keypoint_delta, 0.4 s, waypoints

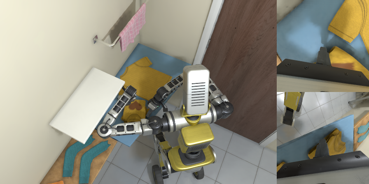R 64 1518 707, -41 84 -36, -52 -54 -66, 0. L -110 1518 791, -29 95 7, 90 25 36, 0. Base. Camera 1554, 0 86 50, 100 0 0

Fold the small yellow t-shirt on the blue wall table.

R495503487497495490499493490 L511500507502500502502500502 B500500500
